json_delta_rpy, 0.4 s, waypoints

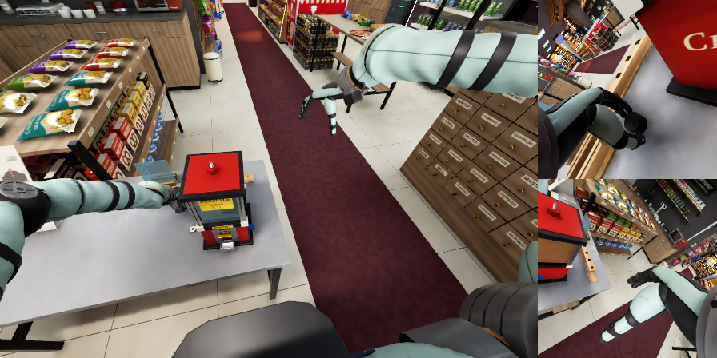R 511 -233 381, 0 0 -100, 87 50 0, 81, tips 13 -10 103, 18 89 104, 3 90 105. L 594 193 22, 0 0 -100, -91 41 0, 42, tips 12 -12 104, 18 -66 105, 3 -66 105. Base. Head -12 45. Camera 109 -18 666, 64 -15 -76, -21 -98 1

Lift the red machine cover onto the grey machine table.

{"right": {"position": {"x": -0.3, "y": 0.1, "z": 0.3}, "thumb": {"thumb_x": 0.0, "thumb_y": 0.1, "thumb_z": 0.0}}, "left": {"position": {"x": -35.6, "y": 0.5, "z": 155.1}, "rotation": {"roll": -0.1, "pitch": 0.3, "yaw": -2.7}, "grip": 0.51, "thumb": {"thumb_x": 0.1, "thumb_y": 0.2, "thumb_z": 0.0}, "index": {"index_x": -0.1, "index_y": 0.2, "index_z": 0.0}, "middle": {"middle_x": 0.1, "middle_y": 0.3, "middle_z": -0.1}}, "head": {"pan": 0.1, "tilt": 0.0}}
